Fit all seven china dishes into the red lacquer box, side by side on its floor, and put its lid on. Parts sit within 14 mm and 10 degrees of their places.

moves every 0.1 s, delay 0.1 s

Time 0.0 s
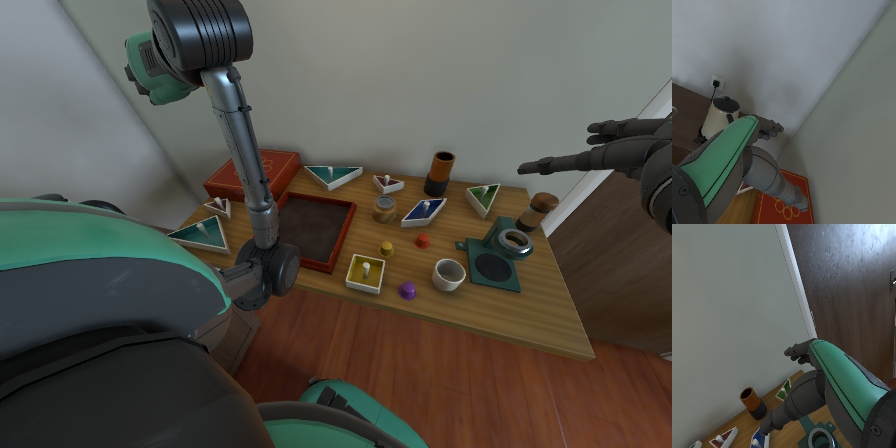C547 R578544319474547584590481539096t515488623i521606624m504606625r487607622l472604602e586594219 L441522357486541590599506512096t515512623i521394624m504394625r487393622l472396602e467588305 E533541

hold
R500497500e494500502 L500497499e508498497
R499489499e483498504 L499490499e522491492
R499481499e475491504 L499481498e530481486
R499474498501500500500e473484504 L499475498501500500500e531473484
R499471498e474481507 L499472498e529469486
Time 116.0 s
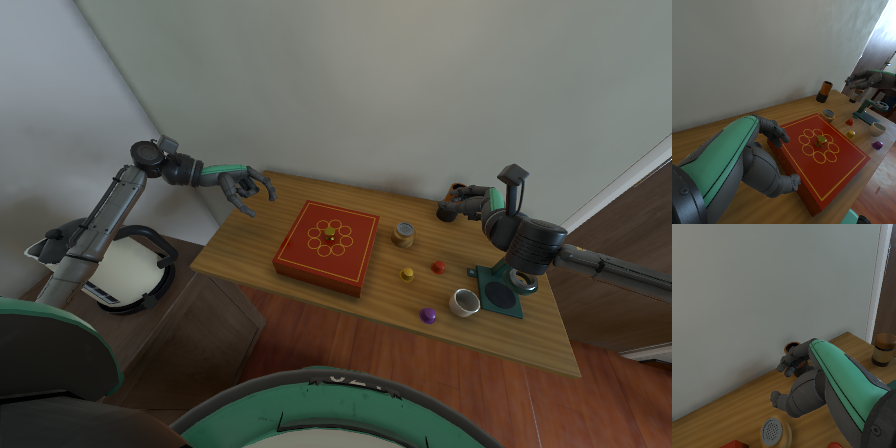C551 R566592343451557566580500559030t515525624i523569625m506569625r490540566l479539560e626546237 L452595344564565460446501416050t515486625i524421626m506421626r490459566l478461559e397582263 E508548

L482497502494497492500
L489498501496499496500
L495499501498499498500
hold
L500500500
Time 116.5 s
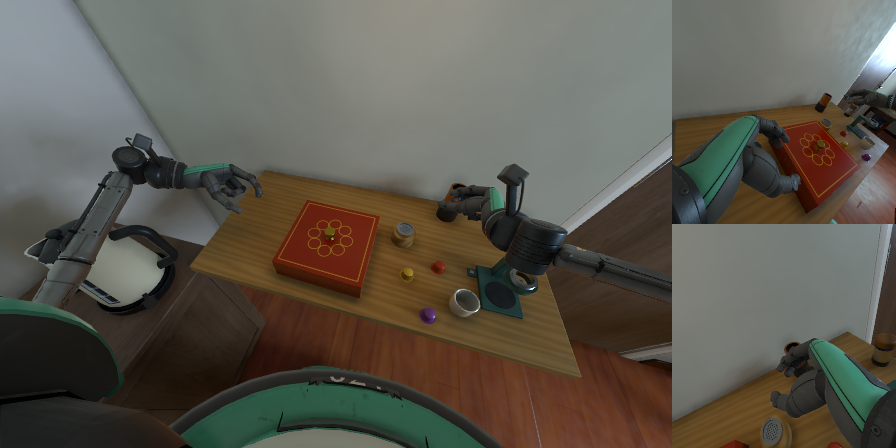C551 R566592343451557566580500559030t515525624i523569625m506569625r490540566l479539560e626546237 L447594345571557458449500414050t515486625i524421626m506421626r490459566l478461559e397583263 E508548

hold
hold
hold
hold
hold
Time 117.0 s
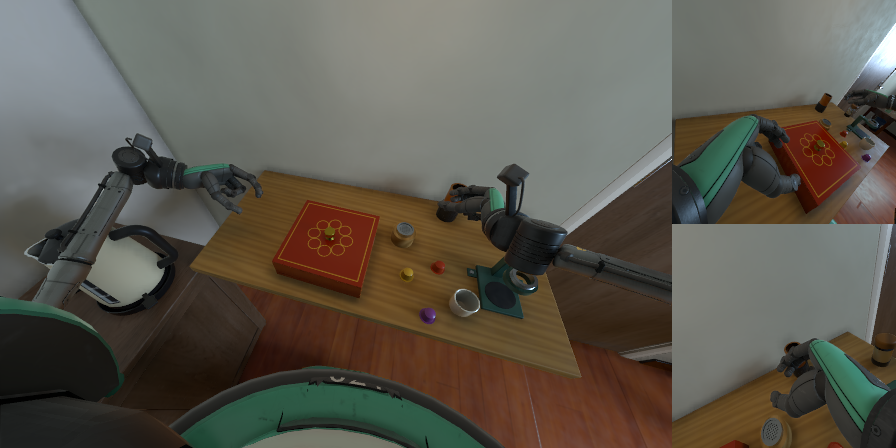C551 R566592343451557566580500559030t515525624i523569625m506569625r490540566l479539560e626546237 L447593345571557458449500414050t515486625i524421626m506421626r490459566l478461559e397583263 E508548

hold
hold
hold
hold
hold
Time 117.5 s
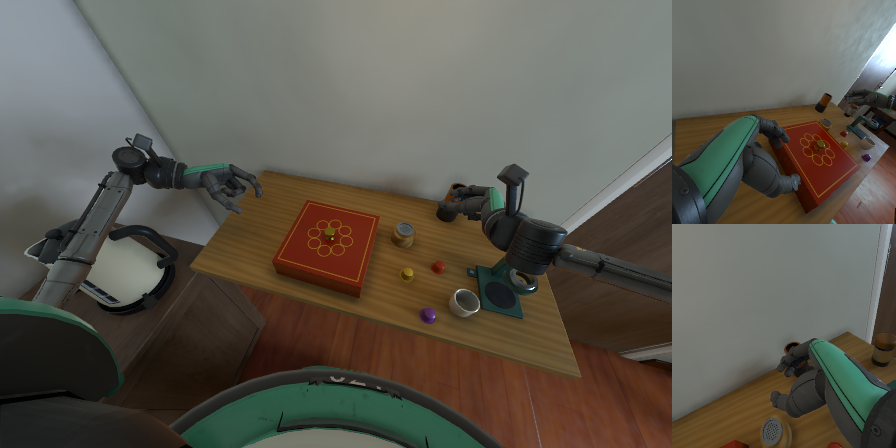C551 R566592343451557566580500559030t515525624i523569625m506569625r490540566l479539560e626546237 L447593345571557458449500414050t515486625i524421626m506421626r490459566l478461559e397583263 E508548

done
